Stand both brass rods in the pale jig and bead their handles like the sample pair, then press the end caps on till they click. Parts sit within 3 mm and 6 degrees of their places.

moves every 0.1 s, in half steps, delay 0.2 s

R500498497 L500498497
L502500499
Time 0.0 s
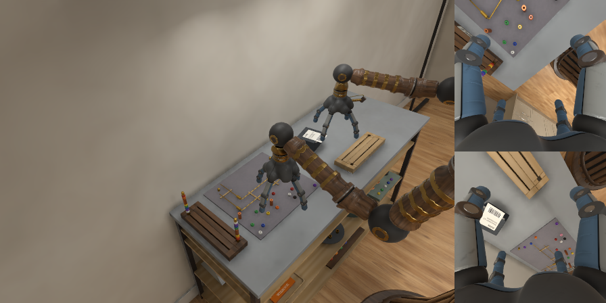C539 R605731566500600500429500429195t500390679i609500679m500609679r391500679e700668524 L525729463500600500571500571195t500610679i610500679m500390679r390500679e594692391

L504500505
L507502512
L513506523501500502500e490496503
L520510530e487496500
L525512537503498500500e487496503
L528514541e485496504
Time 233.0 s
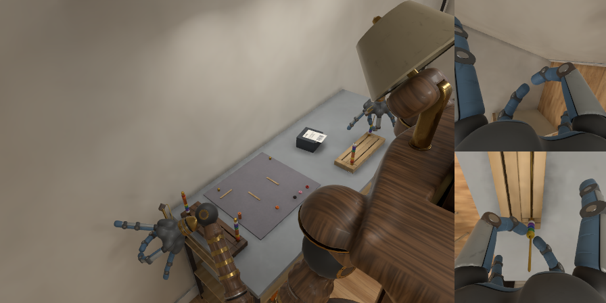C539 R672771615500600500503500600023t500479662i627500672m501521663r372500671e704687515 L394738409411536473483528594012t500516663i644500659m500484663r357500660e495766346

R500454497i511500491r490500492
R500426497
R499406496r497500497e508450504
R492396491
R481400482r499500499
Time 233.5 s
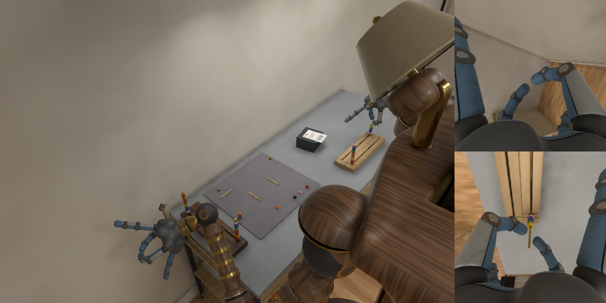C539 R672759615500600501503499600023t500479662i644500659m500522663r356500659e705683515 L394738409411536473483528594012t500516663i644500659m500484663r357500660e496766346

R452432467498502501500
R426466447498506501500e506490495
R414488438499506498500i501500499e503496497
R413496437500504500500e500504500
R410500437498504501500e495510504
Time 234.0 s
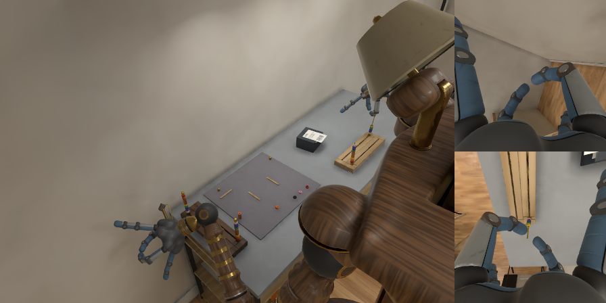C539 R660741606500600501506499600023t500479662i645500658m500522663r354500657e709674513 L394738409411536473483528594012t500516663i644500659m500484663r357500660e496766346

R410498434498506501500e492512506
R409498435498506501500e488514510
R410500437498506501500e483510517
R410500437497504503500e480510519
R410502437497504503500e475512523
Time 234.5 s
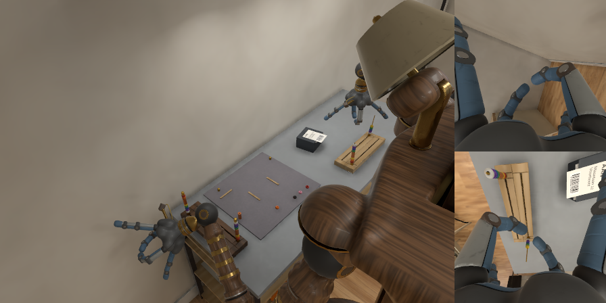C539 R635741589501600501512499599023t500479662i646500657m500522663r354500657e708675514 L394738409411536473483528594012t500516663i644500659m500484663r357500660e496765346

R411504435498506501500e470512527
R411508435498506501500e469514528
R413510437498504501500e463516530
R413514437498504501500e457520532
R413518437500504500500e451522535
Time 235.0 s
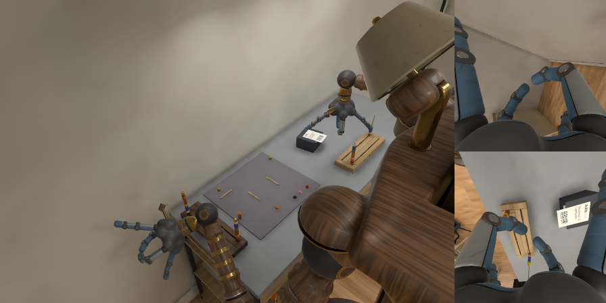C539 R610743572500600500517500599023t500479662i646500657m500522663r354500657e702677520 L393738409411536473483528594012t500516663i644500659m500484663r357500660e495766346

R413520437500504500500e445522537
R413520437500506503500e445522534
R414518438500506503500
R414518438498504501500
R413520437498504501500
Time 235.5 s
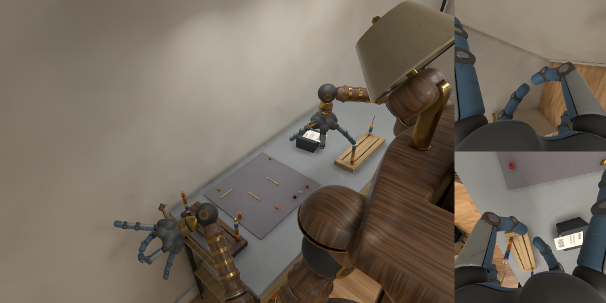C539 R585748556500600500522500598023t500479662i646500657m500522663r354500657e688683529 L393739409411536473483528594012t500516663i644500659m500484663r357500660e496766346

R414520438500504500500e420520534
R414518438500504500500e418516533
R414518436501504502500e416524527
R414518436501506502500e411524523
R414518438e406522520
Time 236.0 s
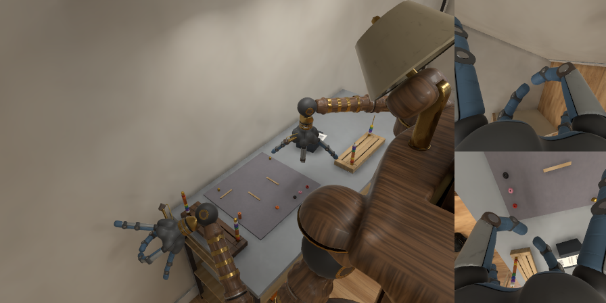C539 R561754539500600500527500596023t500479662i646500657m500522663r354500657e667689539 L393739409411536473483528594012t500516663i644500659m500484663r357500660e496766346

R414520438498504501500e403526514
R414520438498506501500e402524510
R414520438500506503500e401520505
R416520437501504502500e400520501
R416518437501504502500e401520495
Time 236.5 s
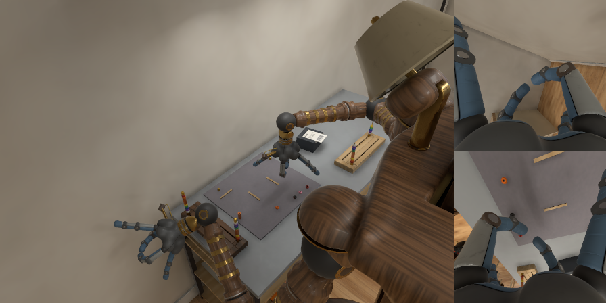C539 R536760523501600500532500595023t500479662i646500657m500522663r354500657e641695544 L393739409411536473483528594012t500516663i644500659m500484663r357500660e496766346

R414518438500504503500e400520488
R416520437500504503500e401520483
R417520439501506502500e400518478
R415518440501506502500e402514474
R415518440500504503500e404512470
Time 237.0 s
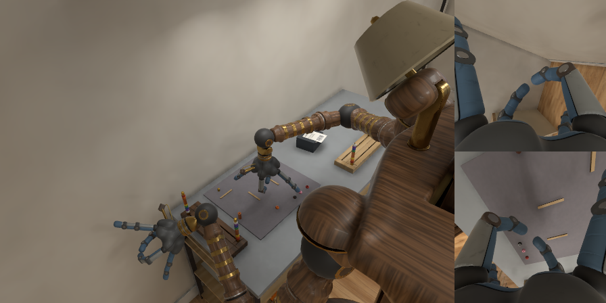C539 R512766506501600500536500593023t500479662i646500657m500522663r354500657e612700542 L393739408411536473483528594012t500516663i644500659m500484663r357500660e496766346

R415520440500504503500e407512465
R421518443500504503500e413510463
R427516448500504503500e420506462
R444512460500504503500
R463508473
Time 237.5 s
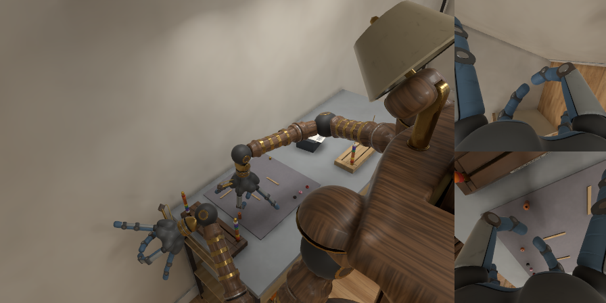C539 R488772490501600500541500591023t500479662i646500657m500522663r354500657e585703534 L393739408411536473483528594012t500516663i644500659m500484663r357500660e496766346

R486502489
R499498498
hold
hold
hold
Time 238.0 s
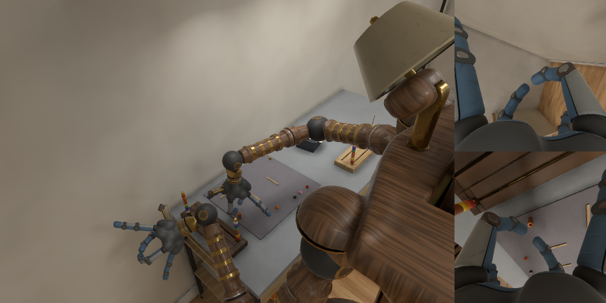C539 R481774485500600500542500591023t500479662i646500657m500522663r354500657e576704529 L393739408411536473483528594012t500516663i644500659m500484663r357500660e496766346

hold
R506500501
R507500502
hold
hold
hold
